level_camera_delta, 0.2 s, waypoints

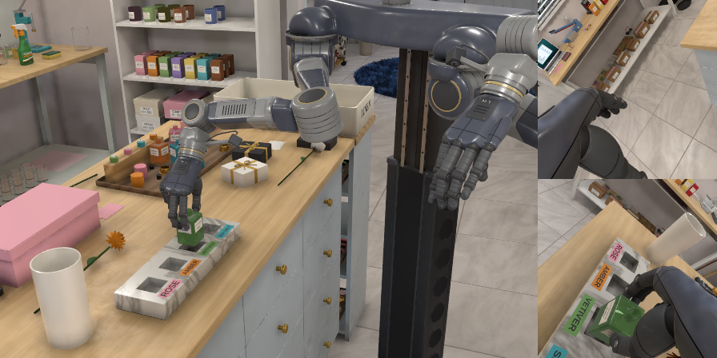R -202 629 1210, 0 100 -2, -38 -2 -93, 41, tips 15 18 124, 24 74 125, 6 74 125, -10 43 56, -22 42 50. L 278 387 831, 0 100 0, 77 0 64, 96, tips 15 12 123, 21 -106 124, 4 -106 125, -13 -107 122, -28 -104 102. Base. Camera 737, -1 40 91, 100 3 0

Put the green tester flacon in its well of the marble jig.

R500530498500501500486t501521495i499489498m499489497r500499500l501499501 L500500500500500500500
